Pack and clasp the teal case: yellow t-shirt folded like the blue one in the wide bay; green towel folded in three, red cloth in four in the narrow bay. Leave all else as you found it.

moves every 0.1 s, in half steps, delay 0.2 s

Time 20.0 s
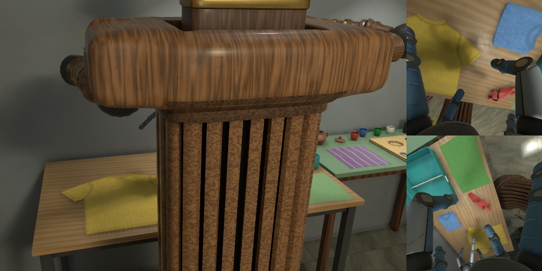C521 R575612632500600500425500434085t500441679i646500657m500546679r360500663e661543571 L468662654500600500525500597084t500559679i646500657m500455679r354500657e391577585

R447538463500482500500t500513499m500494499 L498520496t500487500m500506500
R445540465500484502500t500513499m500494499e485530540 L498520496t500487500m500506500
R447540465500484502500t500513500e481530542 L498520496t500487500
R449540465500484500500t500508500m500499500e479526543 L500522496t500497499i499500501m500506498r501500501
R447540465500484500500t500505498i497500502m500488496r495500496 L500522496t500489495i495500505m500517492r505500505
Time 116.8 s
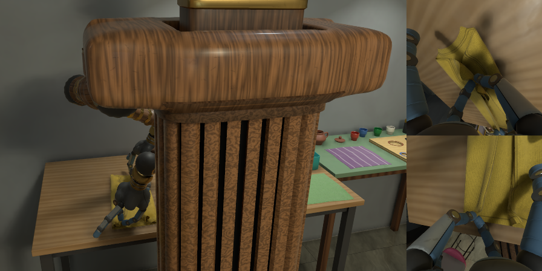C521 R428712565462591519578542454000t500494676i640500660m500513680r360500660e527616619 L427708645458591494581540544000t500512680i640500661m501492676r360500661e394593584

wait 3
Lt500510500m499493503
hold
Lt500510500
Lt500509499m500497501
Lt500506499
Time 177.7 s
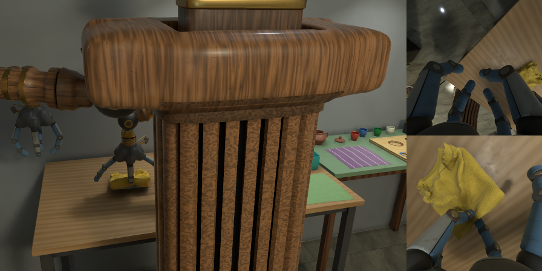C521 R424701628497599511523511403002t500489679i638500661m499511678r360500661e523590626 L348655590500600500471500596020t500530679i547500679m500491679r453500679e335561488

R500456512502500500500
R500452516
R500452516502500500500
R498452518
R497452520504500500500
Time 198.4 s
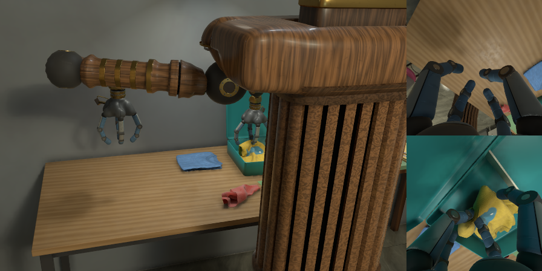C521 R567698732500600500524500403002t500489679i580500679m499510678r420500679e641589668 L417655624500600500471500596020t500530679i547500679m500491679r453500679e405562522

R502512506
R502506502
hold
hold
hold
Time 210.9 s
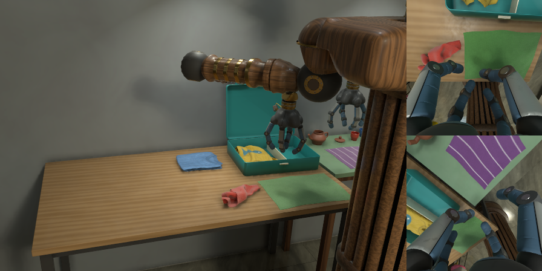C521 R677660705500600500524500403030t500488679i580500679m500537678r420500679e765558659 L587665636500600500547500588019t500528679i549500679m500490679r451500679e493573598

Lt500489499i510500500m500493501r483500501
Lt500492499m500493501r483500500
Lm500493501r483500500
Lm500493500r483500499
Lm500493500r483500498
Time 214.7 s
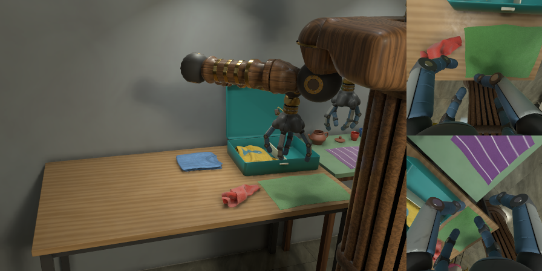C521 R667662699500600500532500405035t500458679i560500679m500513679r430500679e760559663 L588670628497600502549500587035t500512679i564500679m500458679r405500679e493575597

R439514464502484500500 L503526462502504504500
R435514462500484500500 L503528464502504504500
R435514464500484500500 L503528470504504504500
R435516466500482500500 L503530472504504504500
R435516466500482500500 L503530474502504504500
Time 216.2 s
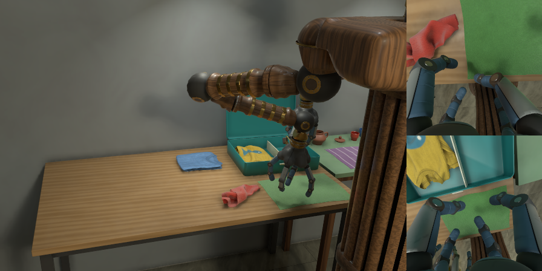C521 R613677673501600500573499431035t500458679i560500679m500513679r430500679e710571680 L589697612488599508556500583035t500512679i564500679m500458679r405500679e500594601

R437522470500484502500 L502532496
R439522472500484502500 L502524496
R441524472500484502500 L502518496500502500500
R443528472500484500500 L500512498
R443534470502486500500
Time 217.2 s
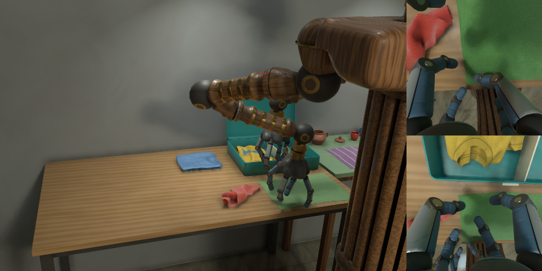C521 R580695658501600500588499453035t500458679i560500679m500513679r430500679e675586676 L589706611488599509558500582035t500512679i564500679m500458679r405500679e502599601

R494538488
R496532492
R500528492
R502518494500498500500
R502506498
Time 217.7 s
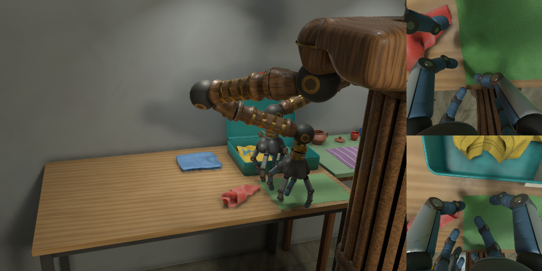C521 R578706655500600500590500456035t500458679i560500679m500513679r430500679e671592674 L590707611488599509558500582035t500512679i564500679m500458679r405500679e502600602

hold
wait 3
R504498500 L504498500
hold
R504498500
hold
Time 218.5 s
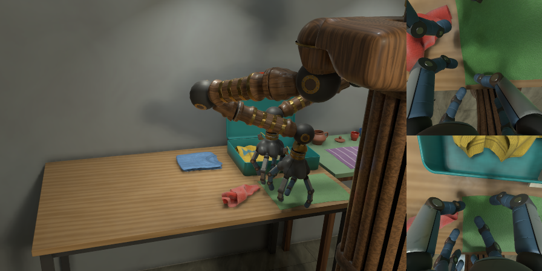C521 R578707655501600500590500456035t500458679i560500679m500513679r430500679e670592674 L590707611488599509558500582035t500512679i564500679m500458679r405500679e502600602

hold
R502502498 L504502498
R502506498 L504508500
R502512498 L504512500
R502514498 L506514500
R504514498 L506514498
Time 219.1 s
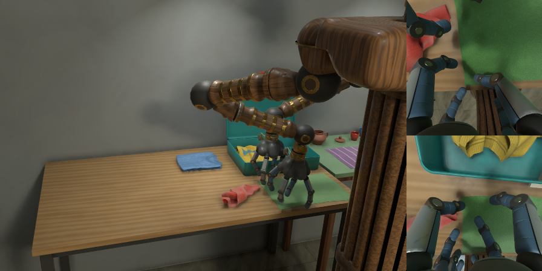C521 R578708655501600500590500456035t500458679i560500679m500513679r430500679e670593673 L590708612488599509558500582035t500512679i564500679m500458679r405500679e503601602

R504514498 L504514498
R502516498 L504516498
R502516500 L504516498500500498500
R502514500 L502514500
R502514498 L500514500
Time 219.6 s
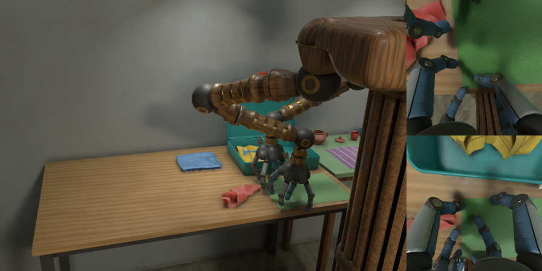C521 R578713655501600500590499456035t500458679i560500679m500513679r430500679e670596672 L591713612488599509558500582035t500512679i564500679m500458679r405500679e504604602

R502512496 L502512498498500500500
R502508498 L502508498
hold
L502504498
Rr501500500 Lt500501500
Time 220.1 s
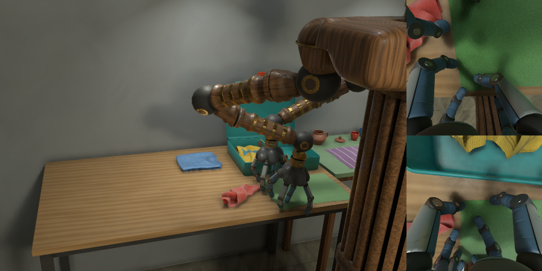C521 R578715655501600500590499456034t500458679i560500679m501512679r430500679e669598672 L591715612488599508558500582034t500512679i564500679m501458679r405500679e504605601

hold
Ri499500500 Lm499507501
hold
Ri498500500 Lt500501501m499507501
Rr502499500 Lm499507501
Lm499507501
Lm499507501
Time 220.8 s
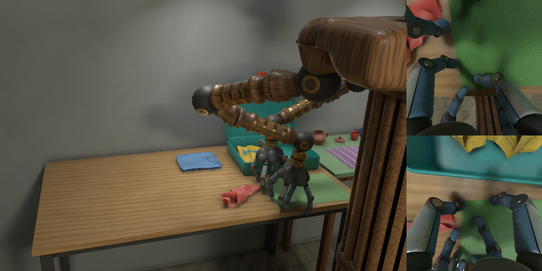C521 R578715655501600500590499456034t500458679i559500679m501512679r430500679e669598672 L591715611488599507558501582027t500512679i564500679m501466679r405500679e504605601

Lm499508500
Ri500500499r501500501 Lm499507500
Ri501500499r500501501
hold
Ri501500500r499501500
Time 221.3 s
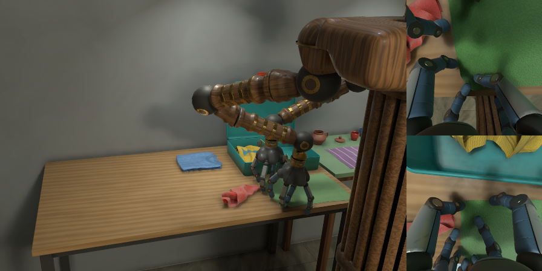C521 R578715655500600500590499456034t500458679i559500678m501512679r431500679e669598672 L591715612488599508558500582014t500512679i564500679m501478679r405500679e504605601

Ri500500501 Lt500503502
Rr498501500
Rt500512500r498501499 Lt500504502
Rt500510503r497501499 Lt500505502
Rt500510502 Lt500506502
R504504498500500500500t500510502r500499500
Rt500510501r502499501 L502504500
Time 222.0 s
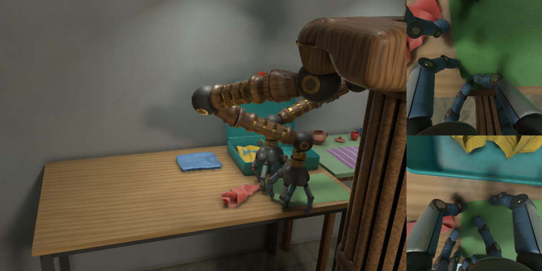C521 R578715655500600500590500456025t500468681i560500679m500512679r428501678e669598672 L591715612489599508558500582014t500512679i564500679m501479679r405500679e504605601

Rt500512500 Lt500505503
Rt500517495
Rt500516491
Rt500506494
Rt500496497
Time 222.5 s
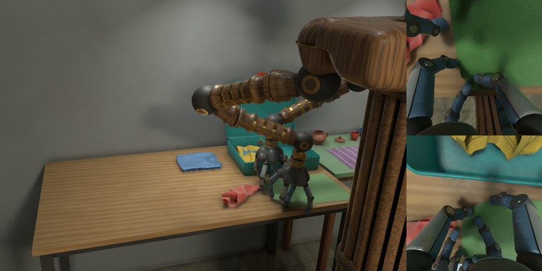C521 R578715655499600500590501456007t500485679i560500679m500512679r430500679e670598672 L591715612489599508558500582013t500512679i564500679m501479679r405500679e504605601

Rt500490503
Rt500491504i501501500r501501499 Lt500505504
Rt500493503r501502499
Rt500496502i501502500
hold
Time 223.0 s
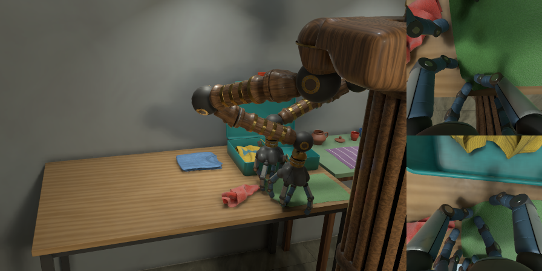C521 R578715655500600500590500456013t500479678i560500679m500511678r431501678e669598672 L591715612489599508558500582013t500511680i564500679m500479679r405500679e504605601

Rr499499501 Lt500498499m500507500
Lt500495497
Lt500492495m500508499
Ri500499500r499498501 Lt500492494m499510497
Ri500498500r498497501 Lt500499499m499510496
Ri500497500r498496500 Lt500501501m499510496
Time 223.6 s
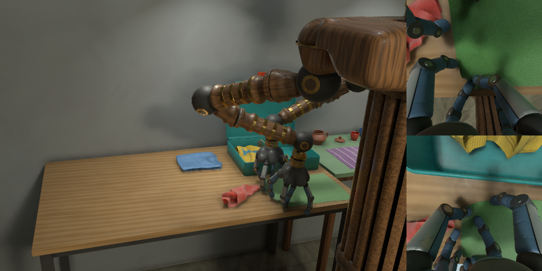C521 R578715655500600500590500456013t500479678i560501679m500511678r431501679e670598672 L591715612489599508558500582000t500506677i564500679m501487678r405500679e504605601

Rr497496500 Lt500501501
Ri500498501 Lt500496497
Lt500500499
Lt500501499
Ri500502500r502504500 Lt500497497
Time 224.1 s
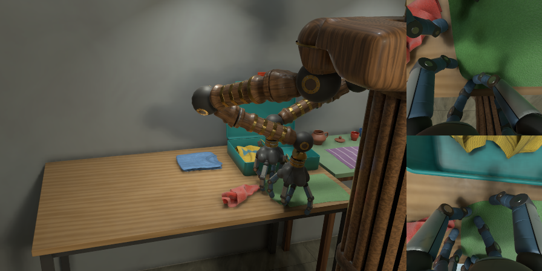C521 R578715655500600500590500456013t500478679i560499679m500511679r429498679e670598672 L591715612489599508558500582000t500509678i564500679m501490678r405500679e504605601

Ri501503499r503507500 Lt500494496
Ri501504499r504509499 Lt500492495
Rt500511499m500496498r504507499 Lt500495498
Ri500499500m500496499r503502500 Lt500499501
Rt500512498r499496501
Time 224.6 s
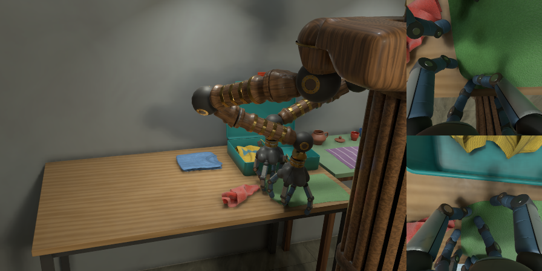C521 R578715655500600500590500456006t500484678i560503678m500510678r433507678e669598672 L591716612489599508558500582000t500508677i564500679m501491677r405500679e504605601

Rt500510497i499496501r497491501
Ri499495501r494488501 Lt500496498
Ri499494502r492488501 Lt500491494
Ri499494502m500495497r492491500
Ri500496501m500493495r494496500 Lt500491494
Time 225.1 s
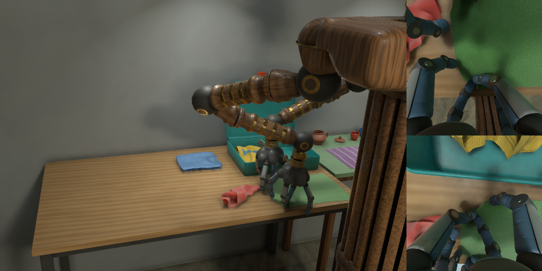C521 R578715655500600500590500456000t500493677i559499679m500510679r429496679e670598672 L591715612489599508558500582000t500508678i564500679m501491677r405500679e504605601

Ri501498500m500495496r498504500 Lt500496497
Lt500499500
Rt500505496i502503499m500497499r507510500
Ri502504498r511512499
Rt500505496i503506498r514512498 Lt500497498
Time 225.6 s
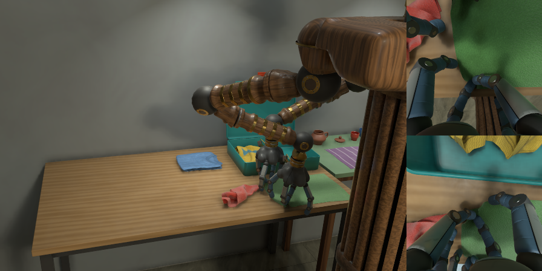C521 R578715655500600500590500456000t500493677i559498679m500511678r426497679e669598672 L591716612489599508558500582000t500507677i564500679m501492677r405500679e504605601

Rt500505496i502503499m500494497r513509498
R504498498t500506496i500499501m499491496r501499500 L502498498t500497497
R504492498t500506496i499497501m499489495r494493501 L502490498
R504482500t500505496m500494498r491492502 L504484498
R508478500m500496498 L508480500t500496498
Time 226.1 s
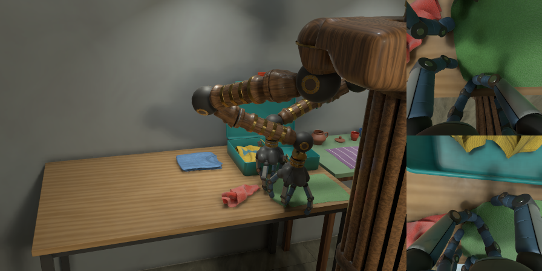C521 R578715655500600500590500456000t500496674i561502678m500510679r437505678e670597672 L591715612489599508558500582000t500508676i564500679m500492677r405500679e504604601

R510480500500498500500m500497498 L510480500500502500500
R512482502498494502500t500506496r498499500 L510482500500506502500
R512482504498490502500 L512484502500510504500t500497498
R514482504498486502500t500505497 L516482502500514504500
R512486502498486502500t500504497 L514486500500512502500
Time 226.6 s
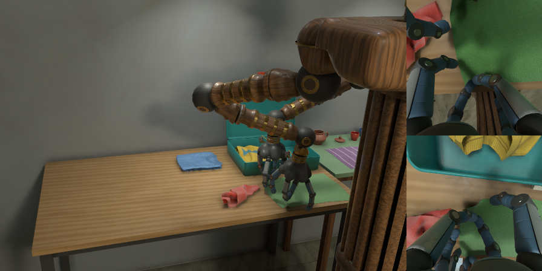C521 R580710656500600499592500460000t500497673i561501678m500512680r431500679e673594674 L593710612488599508561501579000t500507677i564500679m500492677r405500679e505602604

R508492500t500503498 L508494500500506502500t500496498
hold
Rt500503499
hold
Rt500502499 Lt500497498
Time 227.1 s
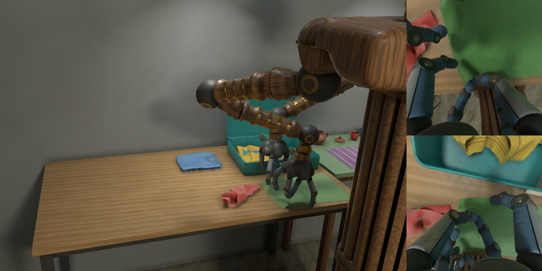C521 R582708656499600498594501466000t500497674i560501678m500512680r430500679e675593675 L594708613487599509566502576000t500507677i564500679m500492677r405500679e507600607

Lt500505500i488500500m500493501r496500501
Li489500501r495500500
Rt500503498 Lt500502499i489500500m500493501r495500500
Lt500499498i489500500m500493500r494500499
Lt500499499i491500499m500493501r494500499
Lt500501501m500493500r494500499
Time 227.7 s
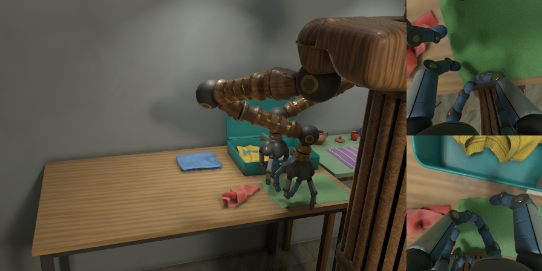C521 R582708656499600498594500466000t500497674i560501678m500512680r430500679e675593675 L594708613487599509565502576006t500511676i553500679m500485678r400500679e507600607

Lt500504504m500493500r495500499
Lt500504503m500493500r495500500
Lm500493500r495500499
Lm500493499r495500499
Lm500493499
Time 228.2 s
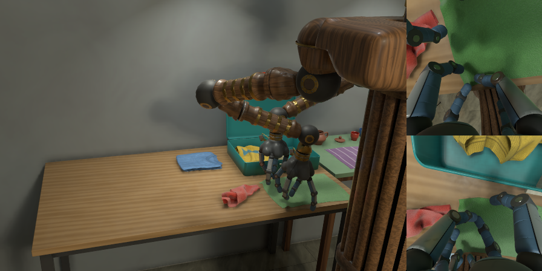C521 R582708656499600498594500466000t500497674i560501678m500512680r430500679e675593675 L594708613487599509565502576020t500514679i545500679m500474678r390500678e507600607

Lm500492500
Lm500490501
Rt500491502i516499501m500500499r484500500 Lm500489501
Rt500487503i517499501r483500499 Lm500489501
Rt500487503i517500500r483500499 Lm500488501
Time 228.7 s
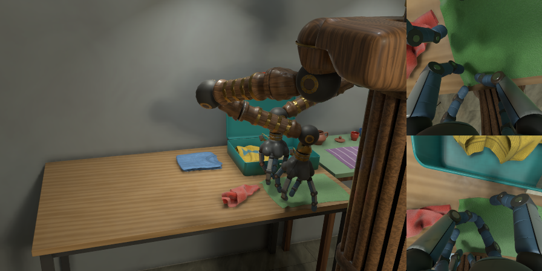C521 R582708656499600498594500466000t500497674i561500678m500512680r430500679e675593675 L594708613487599509565502576031t500514679i545500679m500463677r387500677e507600607

Rt500487502i516500499m500501500r487500499 Lm500488501
Rt500487502i513500499 Lm500488501
Rt500487501i510500500r493500500 Lm500488500
Rt500487500r494500500 Lm500490500
Rt500487499i507500500r494500500
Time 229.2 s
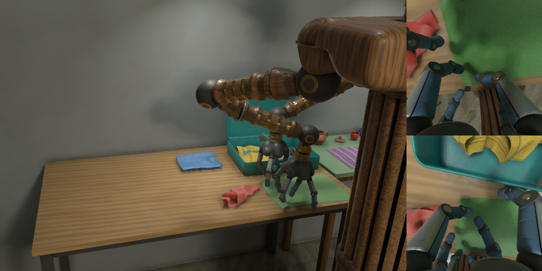C521 R582708656499600498594500466017t500475678i586500679m500512679r407500678e675593675 L594708613487599509565502576049t500514679i545500679m500446679r387500677e507600607

Rt500485500i507500499r494500500
Rt500483501i508499499r494500500
Rt500481501i506499498r494500499
Rt500483501i504498498r494500499
Ri501498498r494500499
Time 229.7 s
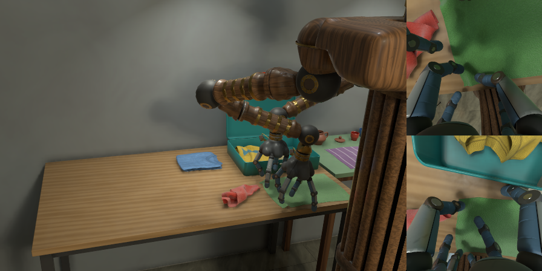C521 R582708656499600498594500466041t500452678i592501679m500512679r397500678e675593675 L594708613487599509565502576057t500514679i545500679m500438679r387500677e507600607

Ri498498499r495500499
Ri496498499r495500499
Ri496498501r495500499 L504498500
Ri496499502r495500499 L506498502502500502500
R504498494i500501502r495500499 L506500504506502504500
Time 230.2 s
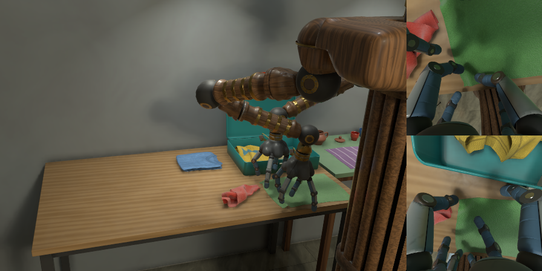C521 R582708656499600498594501466055t500438679i588498678m500512679r389500677e675593675 L594708613487599509565502576057t500514679i545500679m500438679r387500677e508600607

R508498488500502500500i502502501 L508500506506502506500
R510500484500504500500i502502500r499500500 L510500506506500506500
R512502482502506498500 L512500506508500506500
R510502482502506498500 L510500504508502506500
R508502484502506500500 L508500504508502506500
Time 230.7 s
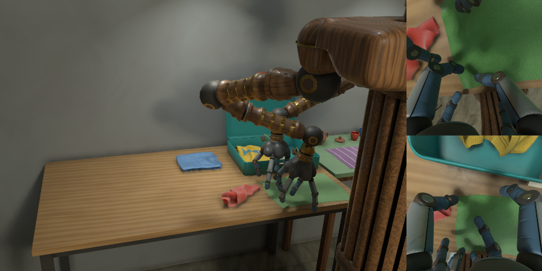C521 R584708654499600499593500463055t500438679i589500679m500512679r384500676e676593675 L596708615482597514566501575057t500514679i545500679m500438679r387500677e512603611

R508504486502506500500e506514498 L508502502508502506500
R508506488500506500500 L506502502508500508500
R504506492500504500500 L506502502508500506500
R502506498 L504504500506502506500
R502510498500502498500 L502510498504500506500
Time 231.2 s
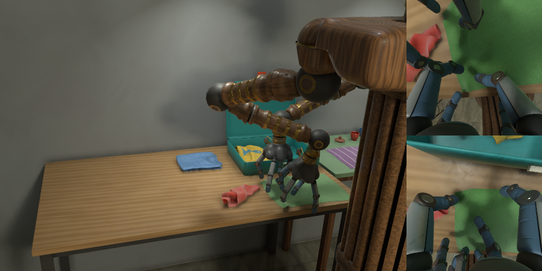C521 R585710651500600500591500458055t500438679i589500679m500512679r384500676e676595674 L597709617477595521567500574057t500514679i545500679m500438679r387500677e518605615

R502514498 L502514498504500504500
R502518498 L500520498
R502518500 L500522498
R502514500 L502520498
R500510498 L502514498
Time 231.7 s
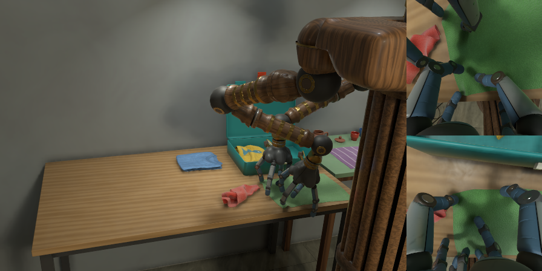C521 R585714651501600500590499457055t500438679i589500679m500512679r384500676e675597673 L597714617474594524567500574057t500514679i545500679m500438679r387500677e521609616

L502508498
R502504498 L502504498m499500501
Lt500502501
Rt500499500 Lt500503502m498501502
L502504498502500500500m498510501
Rt500499499 Lt500504503m498507503
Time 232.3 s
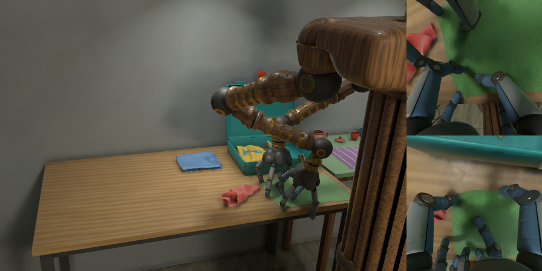C521 R585715651500600500590500457054t500438679i590500679m500511678r384500676e675598673 L597715617474594524567500574057t500514678i545500679m501438679r387500677e522610616

hold
Lm496507502
Lt500503500m495507502
Rt500500501 Lt500502499m494508502
R502502498500500502500 Lt500501498m493508501
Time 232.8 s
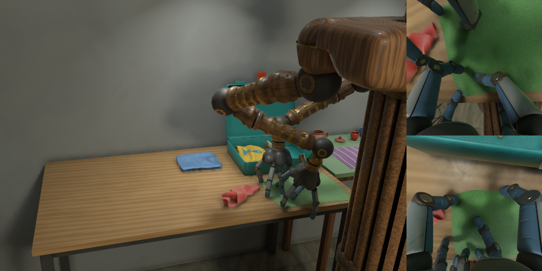C521 R585715650501600500590499457054t500437678i590500679m500511678r384500676e675598673 L597715616472593523567501574055t500516680i545500679m501441682r387500677e523610616

Lt500498499
Rt500501500 Lt500498500m493508500
hold
Lt500499500
hold
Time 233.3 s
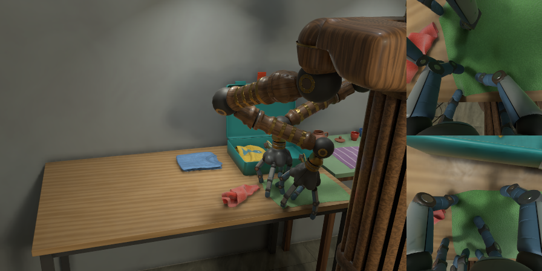C521 R585715650500600500591500458054t500438679i590500679m500511678r384500676e675598673 L597715616471593522567503574054t500515679i545500679m501442683r387500677e523610617

hold
Rt500513502
hold
Rt500512503
R504504498t500512502
Rt500513501
Rt500516499
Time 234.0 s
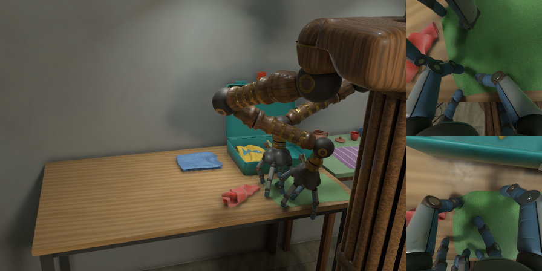C521 R584715651498600501590502457044t500449683i590500679m500512679r384500676e676598673 L597715616471593522567503574053t500515679i545500679m501442683r387500677e523610617

hold
Rt500508499
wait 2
L500506504
L502504504
hold
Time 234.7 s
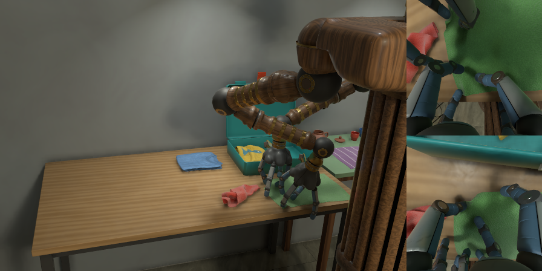C521 R584715651498600501590502457030t500462682i590500679m500512679r384500676e676598674 L597715616471593522567503574053t500515679i545500679m501442683r387500677e523610617

hold
L502506502
hold
Lm497513497
Lm498514498
hold
Lm498510499
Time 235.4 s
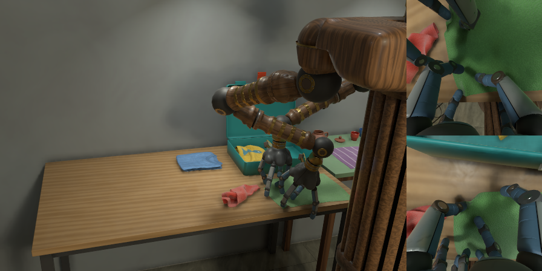C521 R584715651498600501590502457030t500463682i590500679m500512679r384500676e676598674 L597715616472593523567502574049t500515679i545500679m500446682r387500677e523610616

Lm498509499
Lm498510498
Lm498509498
Lm498509498
Lm498508498
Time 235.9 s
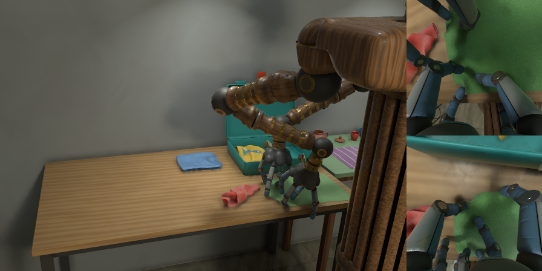C521 R584715651498600501590502457030t500463682i590500679m500512679r384500676e676598674 L597715616473593524567501574037t500515679i545500679m501458680r387500677e522610616

Lm498508498
Lm498507498
Lm499507498
Lt500500501m499506498
hold
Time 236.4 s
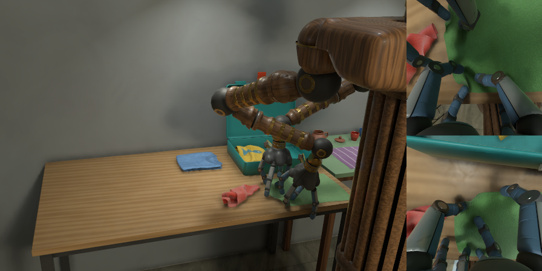C521 R584715651498600501590502457030t500463682i590500679m500512679r384500676e676598674 L597715617473593524567500574027t500515679i545500679m499468678r387500677e522610616

Rt500510498 Lt500501501m500502499
Rt500512500
Rt500510501 Lt500502501
R506504496 Lt500503500
hold
